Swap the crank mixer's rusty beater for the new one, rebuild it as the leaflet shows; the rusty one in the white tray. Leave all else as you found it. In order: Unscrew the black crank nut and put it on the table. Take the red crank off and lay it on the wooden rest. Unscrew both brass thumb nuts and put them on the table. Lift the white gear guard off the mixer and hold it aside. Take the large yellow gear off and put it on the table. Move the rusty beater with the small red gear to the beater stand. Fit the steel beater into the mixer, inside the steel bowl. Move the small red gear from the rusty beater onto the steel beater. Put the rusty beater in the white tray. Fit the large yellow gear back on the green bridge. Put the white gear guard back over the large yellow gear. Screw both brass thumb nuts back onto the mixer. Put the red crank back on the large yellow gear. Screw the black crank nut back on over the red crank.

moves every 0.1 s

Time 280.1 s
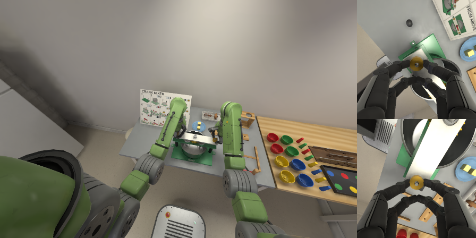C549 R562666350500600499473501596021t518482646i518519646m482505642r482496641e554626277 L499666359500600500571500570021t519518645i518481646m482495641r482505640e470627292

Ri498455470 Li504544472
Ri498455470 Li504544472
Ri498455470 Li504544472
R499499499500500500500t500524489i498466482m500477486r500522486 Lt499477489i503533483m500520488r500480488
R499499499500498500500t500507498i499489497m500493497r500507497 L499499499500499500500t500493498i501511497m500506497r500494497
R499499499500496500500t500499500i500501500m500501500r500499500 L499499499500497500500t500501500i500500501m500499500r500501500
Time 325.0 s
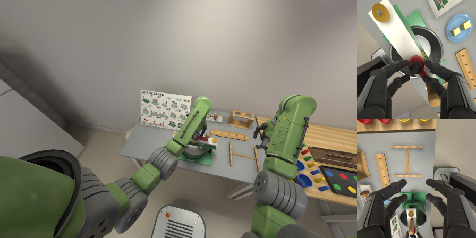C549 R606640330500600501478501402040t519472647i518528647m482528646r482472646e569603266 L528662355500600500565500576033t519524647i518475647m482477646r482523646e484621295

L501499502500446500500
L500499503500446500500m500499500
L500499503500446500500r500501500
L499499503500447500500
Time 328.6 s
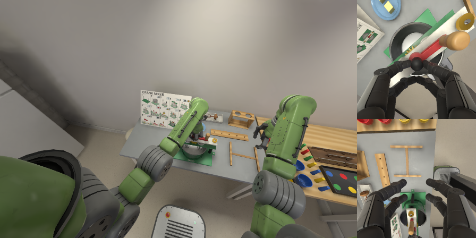C549 R606640330500600501478501402040t519472647i518528647m482528646r482472646e570604267 L523662354500600500550500414018t519517646i518483645m482494641r482506641e479607290

L496499507500554500500
Re500495500 L497499507500554500500t500484494e503511509
L498499507500554500500
L500499507500554500500
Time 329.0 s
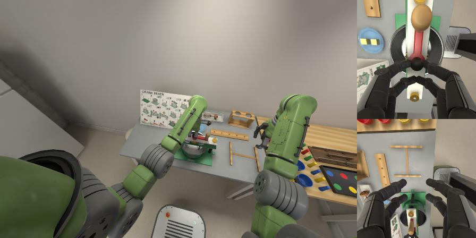C549 R606639330500600501478501402040t519472647i518528647m482528646r482472646e569602266 L522661357500600499471499404018t519517646i518483646m482494641r482506641e480610293

L502499507500554500500
L503499506500554499500
L504499505500554499500
L506499504501554500500
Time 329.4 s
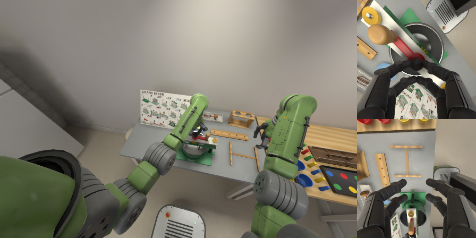C549 R606639330500600501478501402040t519472647i518528647m482528646r482472646e569602266 L525662360500600499410499456018t519517646i518483646m482494641r482506641e482613297

L507499502501554500500
L507499501500554500500
L507499499500554500500
L506499497500554499500
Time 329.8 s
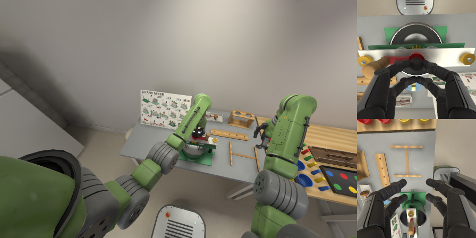C549 R606639330500600501478501402040t519472647i518528647m482528646r482472646e569602266 L528662360499600500407499536018t519517646i518483646m482494641r482506641e485615298

L506499496500554499500
L505499495500554500500
L504499493500554500500
L503499492500554500500
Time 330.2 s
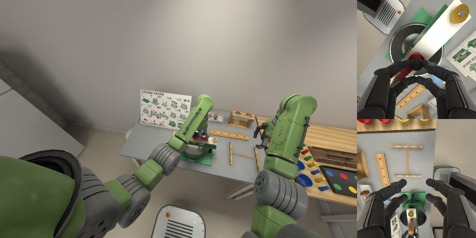C549 R606639330500600501478501402040t519472647i518528647m482528646r482472646e569602266 L531662358500600500463500593018t519517646i518482646m482494641r482506641e486618298

L501499492500555500500
L499499491500555499500
L498499491500554499500
L496499491500554500500
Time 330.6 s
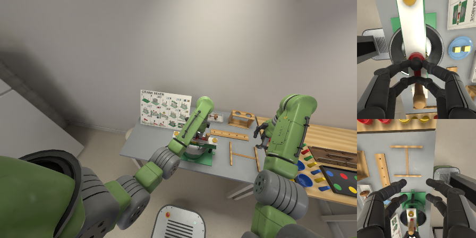C549 R606639330500600501478501402040t519472647i518528647m482528646r482472646e569602266 L530662354500600500543500590018t519516646i518482646m482494641r482506641e486622296

L495499492500554500500
L493499493500554500500
L492499494500554500500
L491499496500554500500
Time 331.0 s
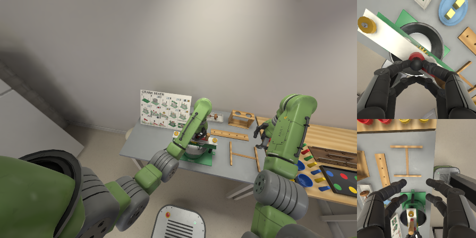C549 R606639330500600501478501402040t519472647i518528647m482528646r482472646e569602266 L528662352500600500596500529018t519516646i518482646m482494641r482506641e484625294

L491499498500551500500
L494499499500531500500
L497499499500511500500
Le497492498
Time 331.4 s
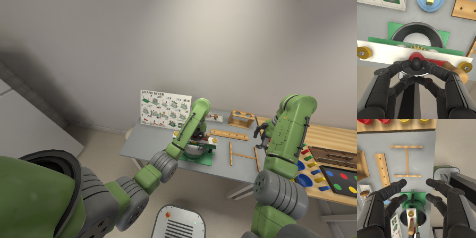C549 R606639330500600501478501402040t519472647i518528647m482528646r482472646e569602266 L526662352500600500600500491018t519517646i518482646m482494641r482506641e483627294

hold
Lt500489496i500518493m500507497r500493497
L499499499500498500500t500496499i500506498m500502499r500498499
L499499499500496499500t500501500i500499500m500499500r500501500
L499499500500496499500t500501500m500499500r500501500
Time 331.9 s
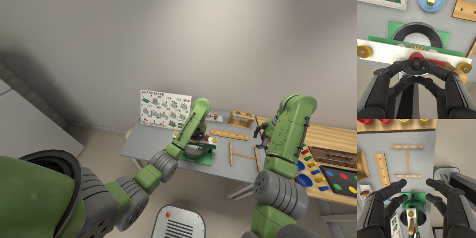C549 R606639330500600501478501402040t519472647i518528647m482528646r482472646e569602266 L526662352500600500600500494020t519518647i518481646m482493642r482507642e483627294

L499499501500496500500t500502500i500498500m500498500r500502500
L499498502500496500500t500502500i500498500m500498500r500502500
L500498502500492500500t500505499i500495500m500492501r500508501
L501499503500475500500t500505500m500488503r500511503
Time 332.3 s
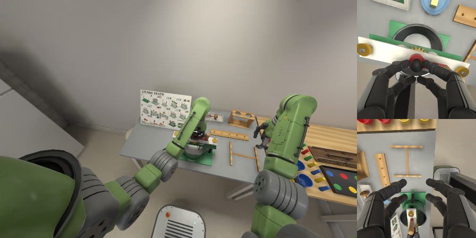C549 R606639330500600501478501402040t519472647i518528647m482528646r482472646e569602266 L526661353500600500600500500025t519520647i518479646m482491642r482509642e483626295

L502499504500456500500t500503500i500497500m500488504r500512504
L502499503500447500500m500491503r500509503
L502499502501445500500m500494502r500506502
L502499501501446500500
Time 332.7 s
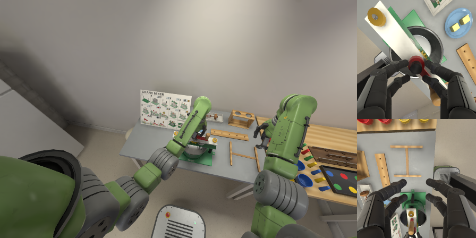C549 R606639330500600501478501402040t519472647i518528647m482528646r482472646e569602266 L528661355500600500572500570032t519524646i518476646m482478646r482522646e484622295

L501498502500446500500
L500499503500445500500r500501500
L499499503500445500500m500499500r500501500
L498499503500446500500
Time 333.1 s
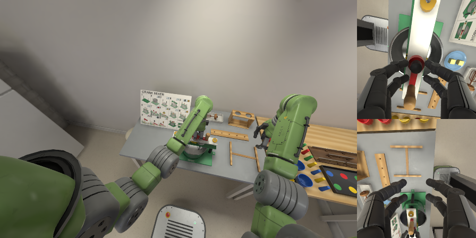C549 R606639330500600501478501402040t519472647i518528647m482528646r482472646e569602266 L529661356500600500496500600032t519524646i518476646m482476646r482524646e484617296

L498499503500446500500
L497499503500445500500
L496499502501445500500
L496499503501445500500
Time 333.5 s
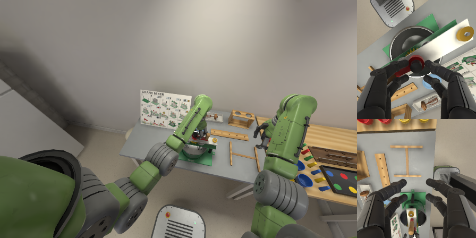C549 R606639330500600501478501402040t519472647i518528647m482528646r482472646e569602266 L528661358499600500423499564032t519524646i518476646m482476646r482524646e484613296

L496499505500446499500
L494500505500446499500
L492500504500445500500
L491500501500446500500
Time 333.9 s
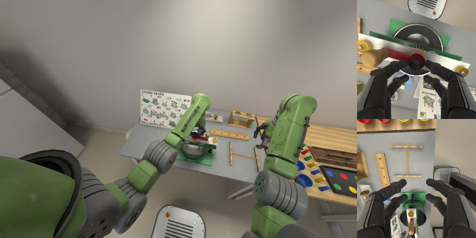C549 R606639330500600501478501402040t519472647i518528647m482528646r482472646e569602266 L526661360500600500401499487032t519524646i518476646m482476646r482524646e483608297

L492500497500450500500
L494500496500469500500
L497499498501489500500
hold
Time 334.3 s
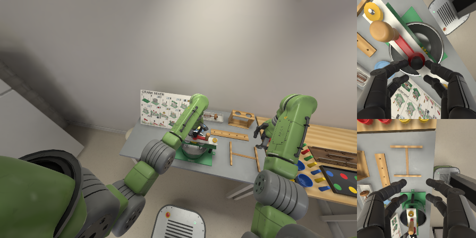C549 R606639330500600501478501402040t519472647i518528647m482528646r482472646e570602266 L524662360500600500419500442032t519524646i518476646m482476646r482524646e481606295

L499500499500500500500
hold
Lt500498500i500502500m500502500r500498500
L499499499500502500500t500492500i500508500m500508500r500492500
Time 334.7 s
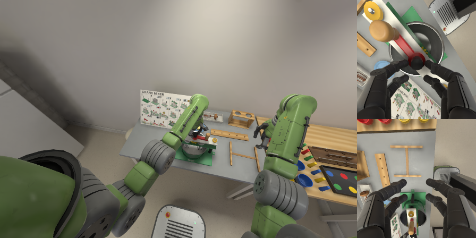C549 R606639330500600501478500402040t519472647i518528647m482528646r482472646e569602266 L524662360499600500419500442032t519524646i518476646m482476646r482524646e481606295

L499499499500504500500t500496500i500503500m500503500r500497500
L500499499500504500500t500491497i500513496m500513496r500487496
L500499499500504500500t500481491i500527487m500527487r500473487
L500499500500504500500t500471484i500541475m500540476r500460476
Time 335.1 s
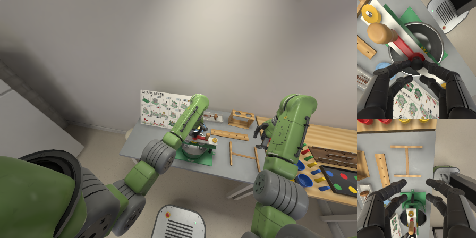C549 R606639330500600501478501402040t519472647i518528647m482528646r482472646e570602266 L524662360499600500416499446019t519518646i518482645m482490643r482509642e482606296

L500499500500507499500t500470484i500541474m500532479r500468479
L502498500500524499500t500469483i500542474m500528482r500472482
L505498501500543500500i500541474
L507498500500552500500
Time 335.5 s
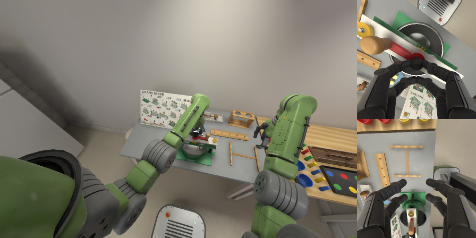C549 R606639330500600501478501402040t519472647i518528647m482528646r482472646e569602266 L525662360500600500404500470017t519517645i518483645m482495640r482505640e483607297

L507498499500553500500m500528481
L507498497500553500500
L506498496500551499500
L504498496500541499500
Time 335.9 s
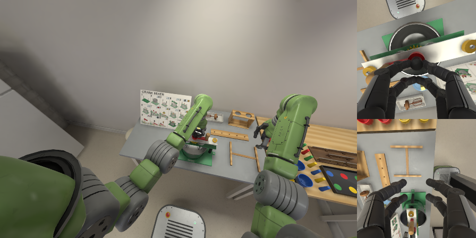C549 R606639330500600501478501402040t519472647i518528647m482528646r482472646e569602266 L529662360500600500417500556017t519516645i518483645m482495641r482505641e485610297

L502498496500531500500
L501498496500527500500
L501498496500525500500
L500498496500525500500
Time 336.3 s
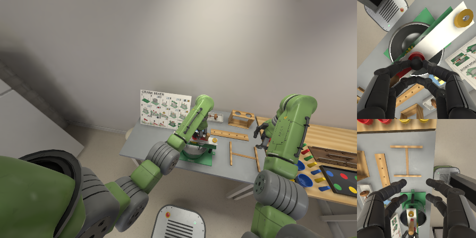C549 R606639330500600501478501402040t519472647i518528647m482528646r482472646e569602266 L530662358500600500445500584017t519516645i518483645m482495641r482505641e485612297

L500499495500526500500
L500499495500526500500
L499498496500524500500
L499498496500519500500
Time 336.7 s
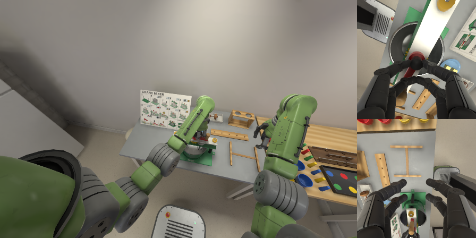C549 R606639330500600501478501402040t519472647i518528647m482528646r482472646e569602266 L531662357500600500484500599018t520516645i518483645m482495641r482505641e485614296

L498499497500513500500
L498499498500510500500
L498499498500509500500
L498499499500500500500
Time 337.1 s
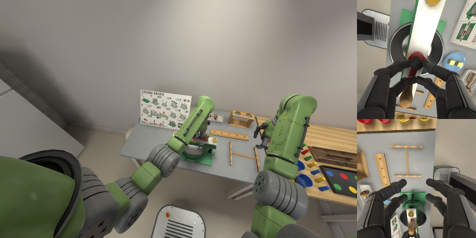C549 R606639330500600501478501402040t519472647i518528647m482528646r482472646e569602266 L531662356500600500500500600018t520516645i518483645m482495641r482505641e485615295

Lt498470484i501543473r500472481
hold
Li501543473
Li501543473
Lt498471484i501541474m500527482r500473482
L499499499500500500500t499485494i501522491m500514493r500486493
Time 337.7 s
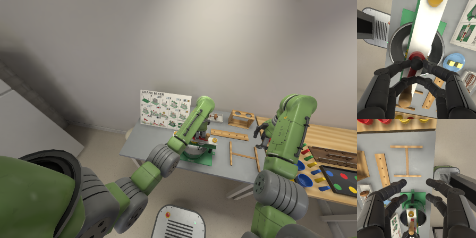C549 R606639330500600501478501402040t519472647i518528647m482528646r482472646e569602266 L531662356500600500496500600018t520517645i518483645m482495641r482505641e485615296

L499499499500498500500t501500500i500501500m500501500r500499500
L498499499500497500500t500501500i500499500m500499500r500501500
L496500499t500501500i500499500m500499500r500501500
L495500499t500501499i500499499m500499499r500501499
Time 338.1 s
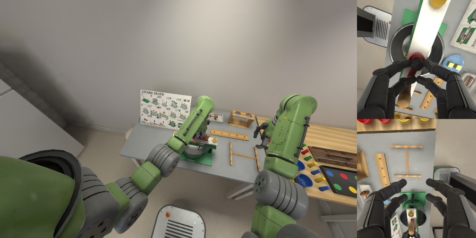C549 R606639330500600501478501402040t519472647i518528647m482528646r482472646e569602266 L531662356500600500493500600023t520519646i518480646m482493642r482507642e485614295

L496499499t500503500i500498500m500498500r500502500
L497499499i500497500
Lt500501500i500498500r500502500
L498499499t499500500m500492502r500508502
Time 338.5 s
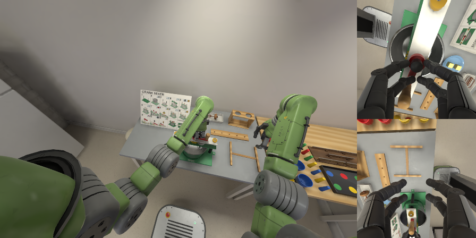C549 R606639330500600501478501402040t519472647i518528647m482528646r482472646e569602266 L530662356500600500493500600027t520521646i518478646m482491642r482509642e485615295

Lt499501501m500489504r500511504
Lt499501501i500500501m500489504r500511504
L499493499t499506501i500494501m500487503r500513503
L499484499
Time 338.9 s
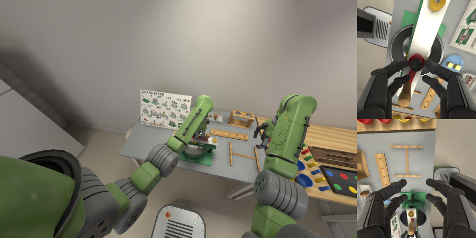C549 R606639330500600501478501402040t519472647i518528647m482528646r482472646e569602266 L530660356500600500493500600033t519525647i518475647m482477646r482523646e484614295

L496478499r500507501
L491477499t500502500m500497500
L479478501
L464480503m500499500
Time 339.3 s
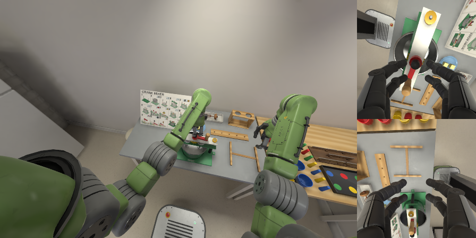C549 R606639330500600501478501402040t519472647i518528647m482528646r482472646e569602266 L523650357500600500493500600040t519528647i518472647m482473646r482527647e482609295

L452483504
L445486504
L442488505
L442489505
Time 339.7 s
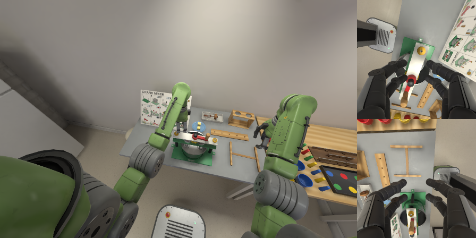C549 R606639330500600501478501402040t519472647i518528647m482528646r482472646e570602266 L500644359501600500493500600040t519528647i518472647m482472646r482528647e472607293

L442491505
L442492505
L442493505
L442494505
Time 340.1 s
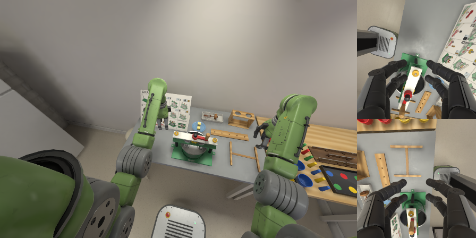C549 R606639330500600501478501402040t519472647i518528647m482528646r482472646e570602266 L475641362501600500493500600040t519528647i518472647m482472646r482528647e462606291

L442494505
L443494505
L449495504
L458496503
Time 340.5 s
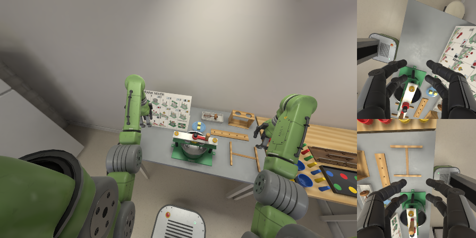C549 R606639330500600501478501402040t519472647i518528647m482528646r482472646e570602266 L452639365501600500493500600040t519528647i518472647m482472646r482528647e454604292

L472497502
L485498501
L493499499
hold
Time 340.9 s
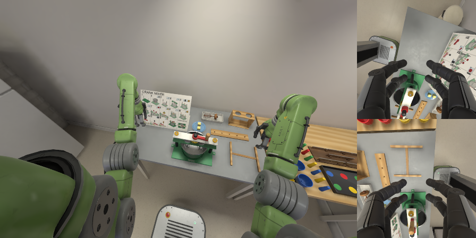C549 R606639330500600501478501402040t519472647i518528647m482528646r482472646e570602266 L445639365500600500493500600040t519528647i518472647m482472646r482528647e450604294

hold
hold
hold
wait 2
L501500499
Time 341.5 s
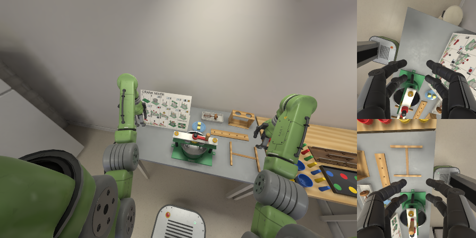C549 R606639330500600501478501402040t519472647i518528647m482528646r482472646e570602266 L445639365500600500493500600040t519528647i518472647m482472646r482528647e450604294

hold
hold
hold
hold
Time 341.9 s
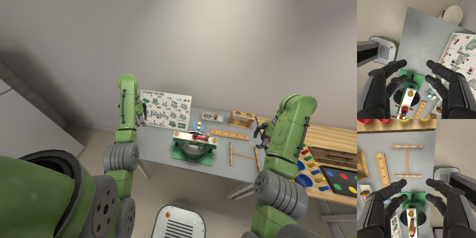C549 R606639330500600501478501402040t519472647i518528647m482528646r482472646e570602266 L445639365500600500493500600040t519528647i518472647m482472646r482528647e451604294

hold
hold
hold
hold
